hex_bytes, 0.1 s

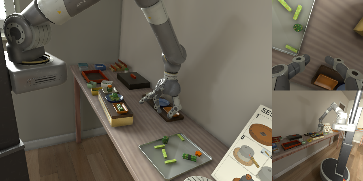R 181 471 844, 0 100 0, -75 0 66, 36, tips 0 -31 176, 30 124 157, 0 28 178, -30 125 157. Base. Camera 580, 4 40 91, 100 -9 0

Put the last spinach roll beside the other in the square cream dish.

8C77288498027FE885C3B800800800800800800800800800800800800800800800
